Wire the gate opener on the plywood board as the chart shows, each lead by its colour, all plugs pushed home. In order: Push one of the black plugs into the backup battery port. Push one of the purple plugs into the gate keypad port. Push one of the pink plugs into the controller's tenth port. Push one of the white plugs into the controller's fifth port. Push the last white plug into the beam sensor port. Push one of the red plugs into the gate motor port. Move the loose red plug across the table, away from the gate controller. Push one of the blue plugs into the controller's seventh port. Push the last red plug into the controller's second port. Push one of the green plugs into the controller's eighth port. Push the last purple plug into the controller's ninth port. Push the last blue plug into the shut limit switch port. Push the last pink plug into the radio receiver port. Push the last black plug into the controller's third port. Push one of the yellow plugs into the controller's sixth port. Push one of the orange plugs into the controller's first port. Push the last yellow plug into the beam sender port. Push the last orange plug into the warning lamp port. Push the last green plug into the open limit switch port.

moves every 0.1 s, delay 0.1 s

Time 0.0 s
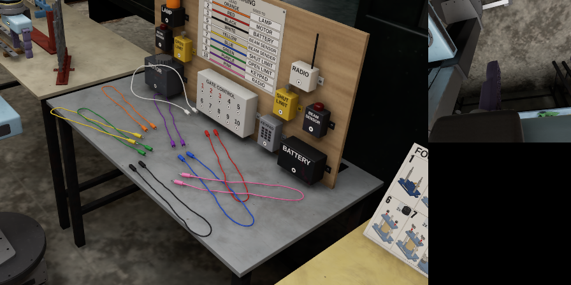C532 R375635574501600500564499423072e323587638

hold
B500497500
B500488500
B500477500
B500465500
B501456500
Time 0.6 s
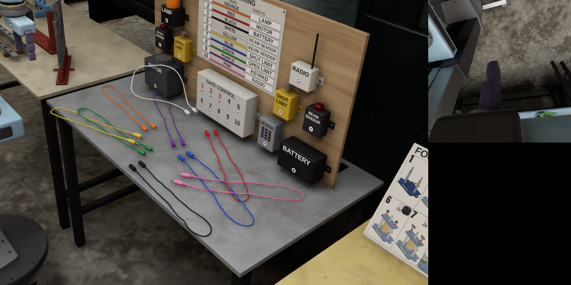C532 R380635567501600500564499423072e329587631

B501448500
B500442500
B500440500
B500437500
B501439500
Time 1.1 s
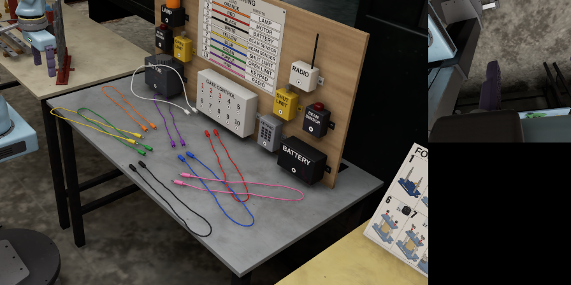C532 R401635543501600500564499423072e349587606

B501442500
B500447500
B500454500
B500463500
hold
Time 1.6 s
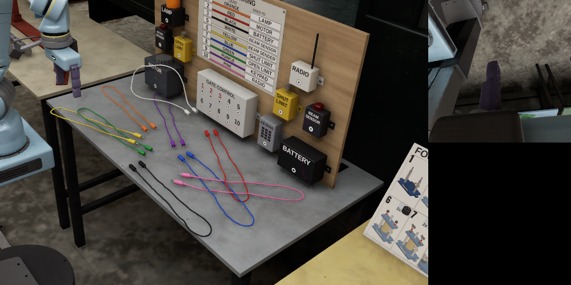C532 R418635521501600500564499423072e367587585

hold
hold
hold
hold
hold
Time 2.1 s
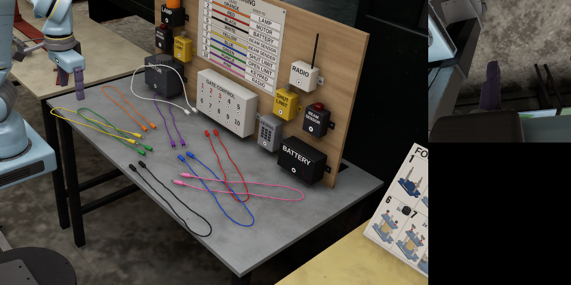C532 R419635521501600500564499423072e367587585

hold
hold
hold
R506504508500500500460
R513509517500501499460
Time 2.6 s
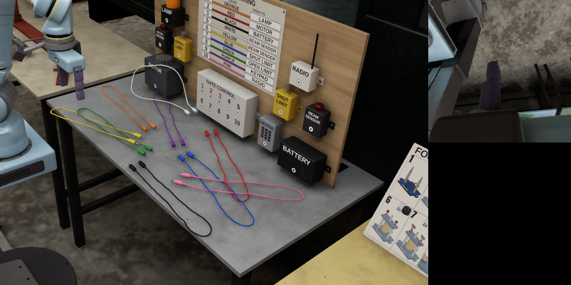C532 R419636522501600500564499423071e367587585

R523516532502503498460
R530523545503506496465
R533527555504509494500
R530528559505511493500
R526529561505512493500
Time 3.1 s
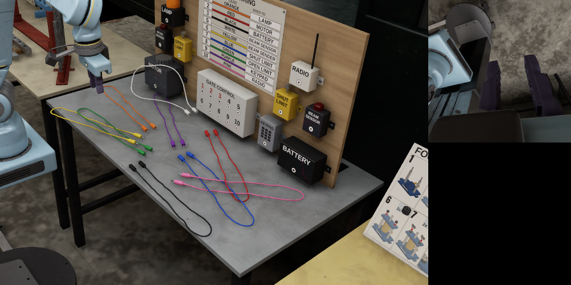C532 R435649547509599505553499415026e364586590

R522529561505511492500
R516530564504511491500
R511530563504512492500
R506529563504512492500
R501528563503511491500
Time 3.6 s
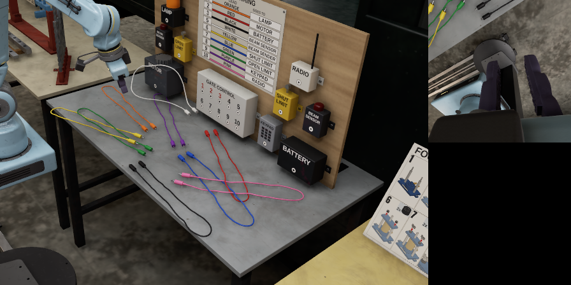C532 R445665581526596509533500406026e358585592

R496526560502510491500
R493525556502510492500
R491523552502509493500
R488521548502507495500
R488518541501505496500
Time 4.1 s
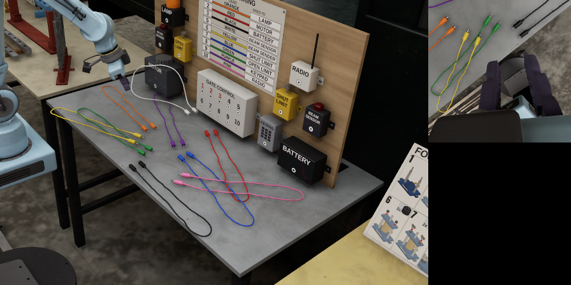C532 R441679612540591507517500401026e356585596

R490513529
R493507517
R497503507
hold
hold
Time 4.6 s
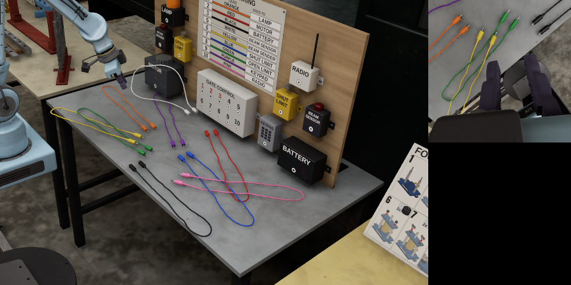C532 R438683621542591506515500401026e356585599

hold
R500501500
R500507500e500507501
R500515500e499516500
R500522500e500521500
R500525500e502521502
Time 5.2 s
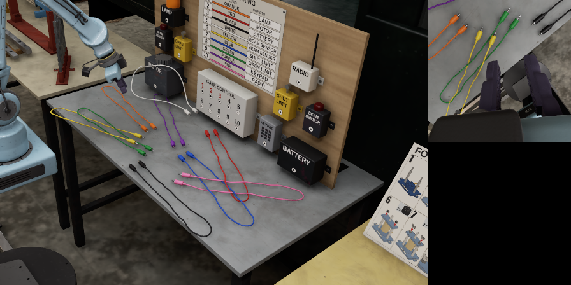C532 R438689621542591506515500401026e357591599

R500524500e502521503
R500522500e501521501
R500520500e500520499
R500515500e497519497
R500507500e496513496
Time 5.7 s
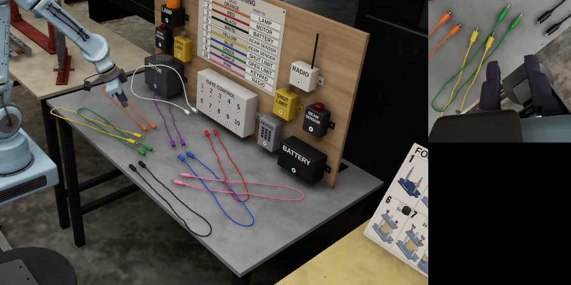C532 R438700621542591506515500401026e357602599

hold
hold
hold
R500501500
hold
hold
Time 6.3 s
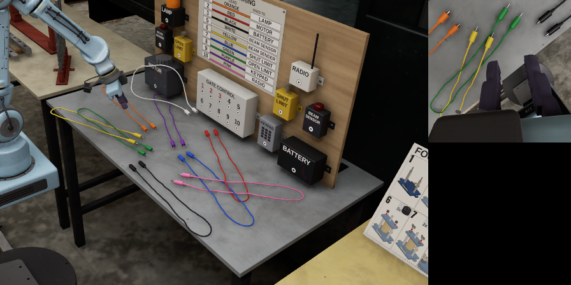C532 R438701621542591506515500401026e356603599

R499500501
hold
R500500500
hold
R500500500
R499500501 B500499499
R499500502 B500499497
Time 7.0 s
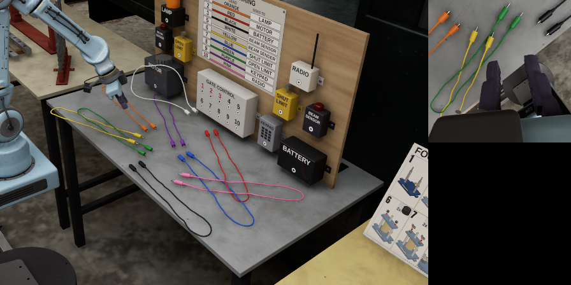C532 R438701621542591506514500401026e356603599

R499500503500499500500 B500500496
R498500505 B500500494
R498500505500499500500 B500500493
R498501505500498500500 B500500492
R497500507500498500500 B500500491
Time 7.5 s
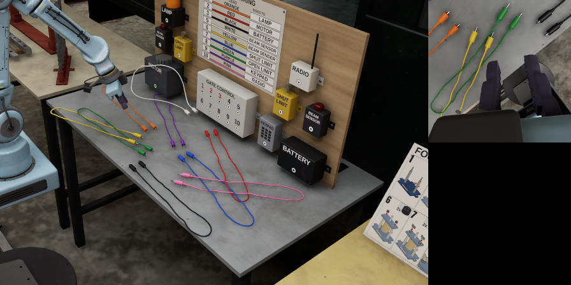C532 R438701621542591506514500401026e357603598

R497500509500498500500 B500500489
R497500509500497500500 B500500488
R496500510500497500500 B500500487
R495500510500497500500 B500500486
R495500511500497500500 B500500484
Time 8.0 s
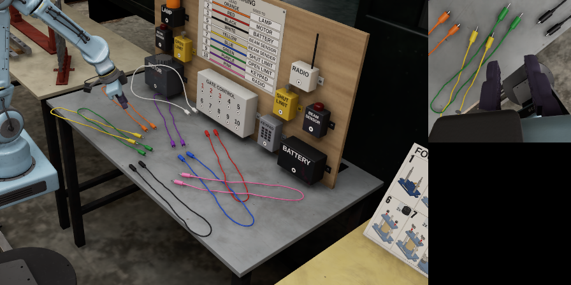C532 R438701621542591506515500401026e357603597

R495500512500497500500 B500500483
R495500513500496500500 B500500483
R494501514500496500500 B500500482
R494501515500496500500 B500500481
R494500515500496500500 B500500480
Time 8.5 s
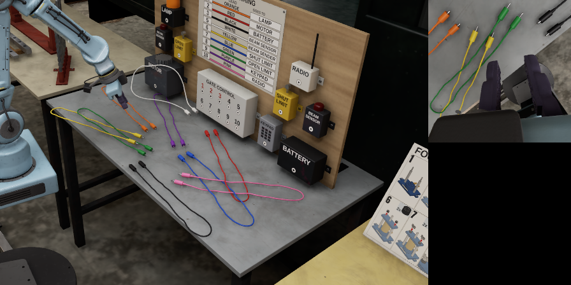C532 R438701621542591506515500401026e357603597

R494500515500496500500 B500500479
R493500516500496500500 B500500478
R493500516500496500500 B500500478
R493500516501495500500 B500500477
R493500517500495500500 B500500476
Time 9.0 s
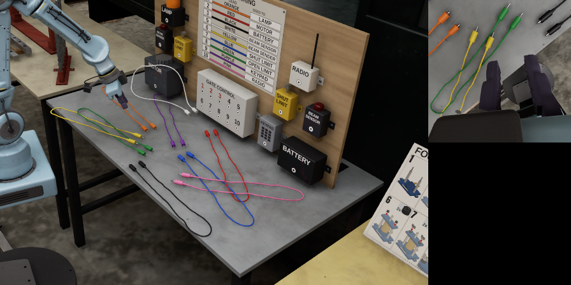C532 R438701621542591506515500401026e358603595

R493500517500495500500 B500500477
R492500518500495500500 B500500476
R492500517500495500500 B500500476
R493500517500495500500 B500500476
R493500517500495500500 B500500476
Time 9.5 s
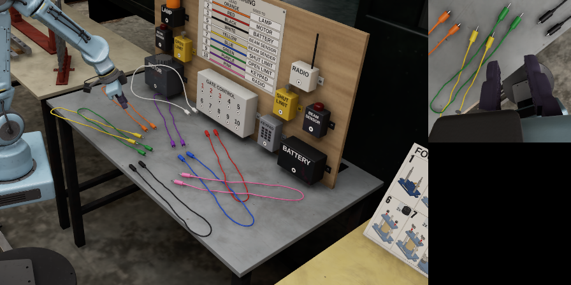C532 R438701621542591506515500401026e358603594

R492500518500495500500 B500500475
R492500518500495500500 B500500476
R493500518500495500500 B500500476
R493500518500495500500 B500500476
R493500517500496500500 B500500476
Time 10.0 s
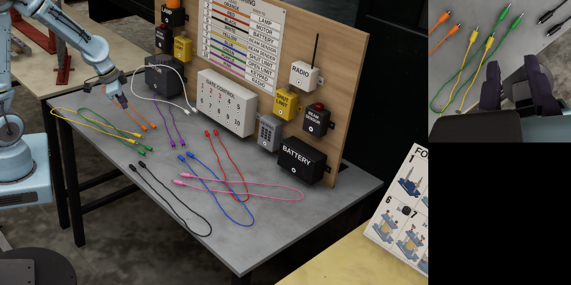C532 R438701622542591506515499401026e359603593

R493500516501496500500 B500500477
R493500516500495500500 B500500478
R493500516500495500500 B500500478
R493500516500496501500 B500500478
R493500515500496501500 B500500479
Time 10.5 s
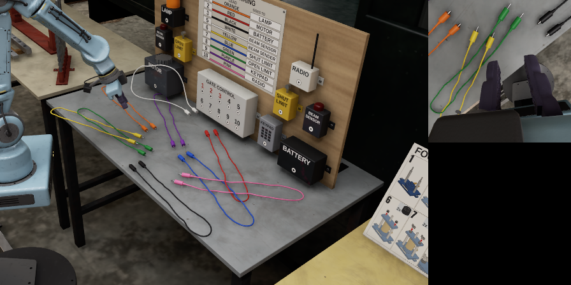C532 R438701621542591506515500401026e359603592

R494500514500496500500 B500500480
R495500514500496499500 B500500481
R495501514500496500500 B500500482
R494501513500496500500 B500500483
R495500512500497500500 B500500484
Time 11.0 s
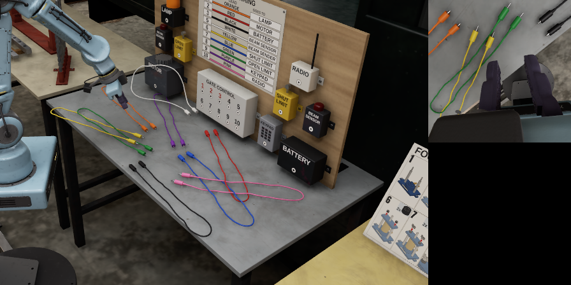C532 R438701621542591506515500401026e360603591

R495499511500497500500 B500500484
R496500510500497500500 B500500485
R496500509500497500500 B500500487
R497500509 B500500488
R497500508500498500500 B500500490
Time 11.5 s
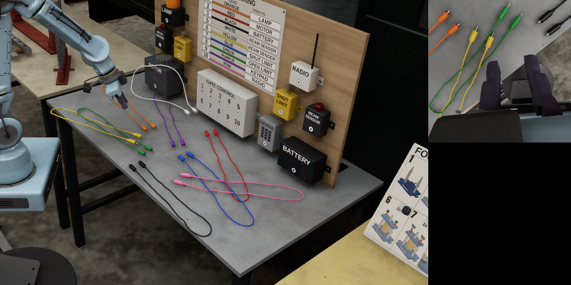C532 R438701621542591506514500401026e360603590

R497500507501498500500 B500500491
R498500506501498500500 B500500492
R498500505 B500500493
R498500504500499500500 B500500494
B500500496
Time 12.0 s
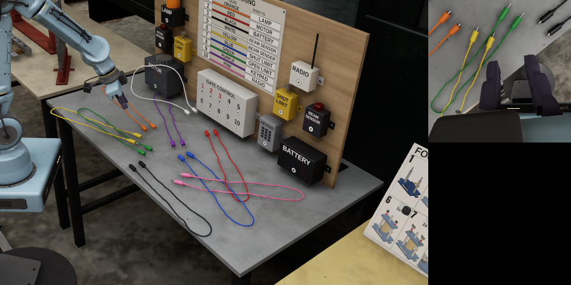C532 R438701621542591506515500401026e360603590

R500500501 B500500498
R500500501
hold
hold
R504501493
R508503487500498500500
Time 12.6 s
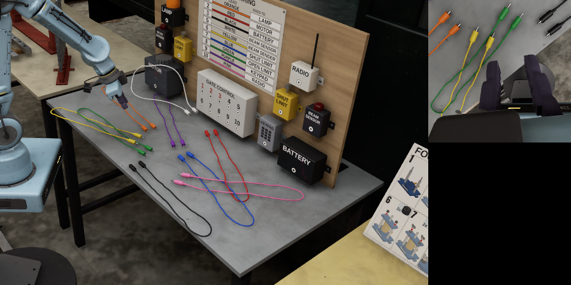C532 R439701620542591506515500401026e360603590

R509504486500493501500
R508505488500487501500
R508505488500485501500
R507505489500485500500
R506506490500483500500e511501491
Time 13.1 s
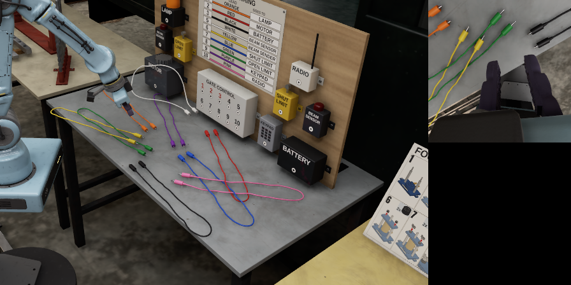C532 R443703613538591515536500407026e364604588

R505506491500482501500
R506506490500480501500
R507507490500478501500
R506508490499478501500
R507509488499476501500
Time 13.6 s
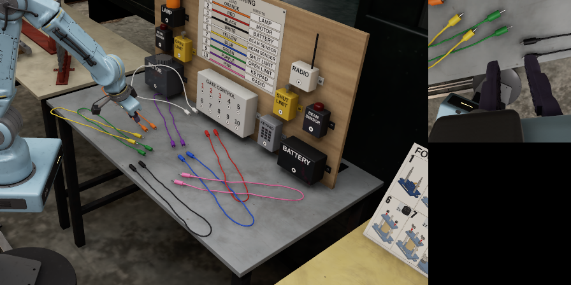C532 R446707608529592527567501426026e372605583

R507509487499473500500
R507511486499472500500
R507512486499471501500
R507512486499471501500
R507512485499471500500
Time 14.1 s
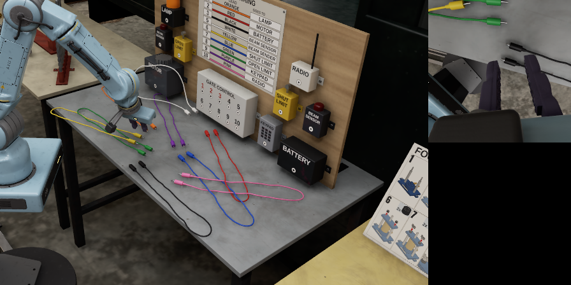C532 R450713600511593535596500470026e386610575

R507512485499471500500
R507513485498471500497
R507514486498472500500
R506514487499472500500
R506516487499473500500
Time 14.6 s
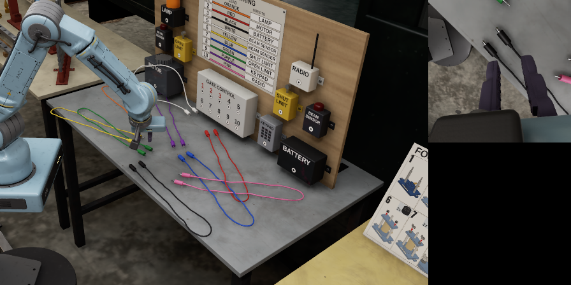C532 R454721592491594533597500525023e399618567

R506519487499475499500
R504519491499482499500
R502518496500491500500
R500512499500497500500
R500505500
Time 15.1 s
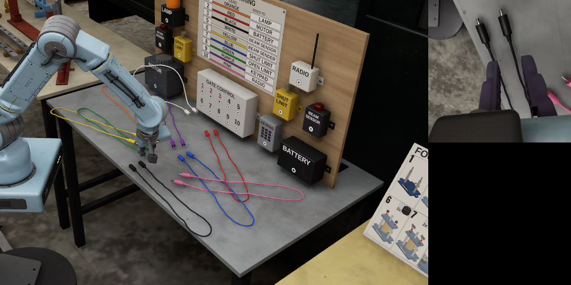C532 R456730588483594528586500551023e407624563

R499501500
hold
hold
R499504502502499501500
R498511505506498504500
R497519509512495508500
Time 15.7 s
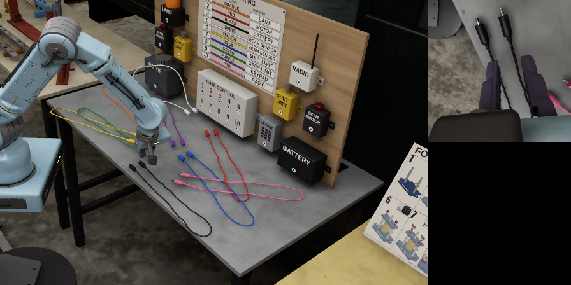C532 R455731589482594530585500552023e410626561

R495525512517492512500
R494527512516493511500
R494524510510496507500
R495517507504499503500
R497511504501500501477
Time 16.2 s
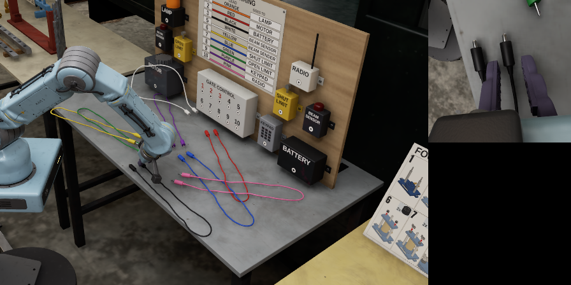C532 R452744594464580548580500560023e422642551

R499506502
hold
R498503499
hold
hold
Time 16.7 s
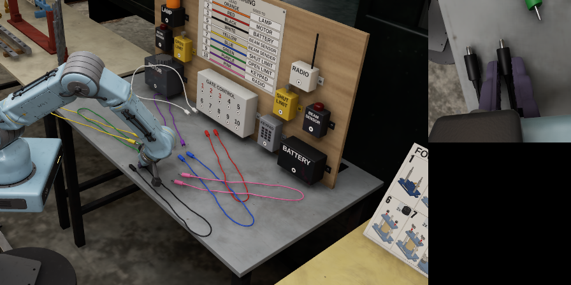C532 R452746595464580549580499560012e422643551

hold
hold
R500495499
R504486498
R520475497501502499500
R536471495503506496500e495494500
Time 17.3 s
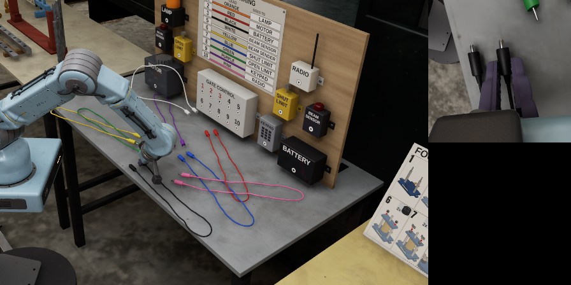C532 R456740595465580549581499559012e420641551

R547476495505513492500
R551483495507519488500
R555489493508523484500
R554492493507524483500
R555494493505524482500
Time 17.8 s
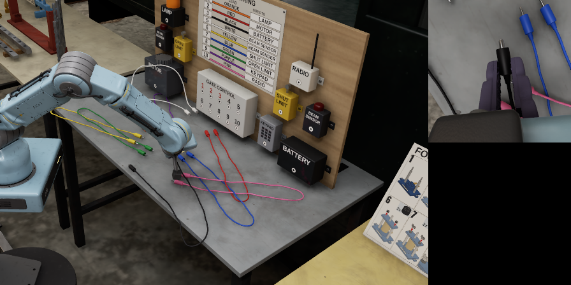C532 R484730591503577564592473528012e419642545

R555496492503524482500
R555498491502524482500
R554499490501524482500
R553499490499524482500
R554499490497524481500
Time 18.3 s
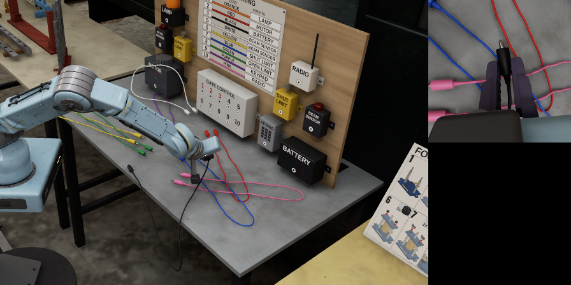C532 R513729585554566552581443487012e421650539

R553499491495524482500
R553499490494524483500e519535496
R551499491492524484500
R551500491491524484500
R553500494490524484500e529539529
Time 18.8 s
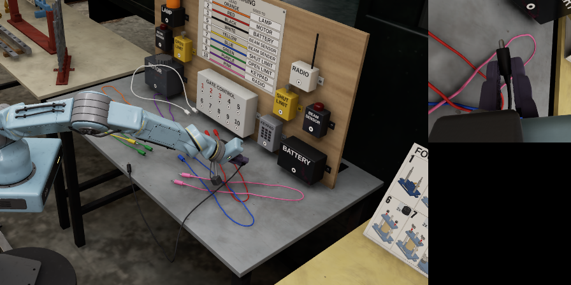C532 R542728579587548513549420467012e432667540

R552501495489522486500e530539541
R546503499491517490500e526536545
R539504504494511494500e521533545
R532504506496506496500e516530539
R522503508498503498500e510523529
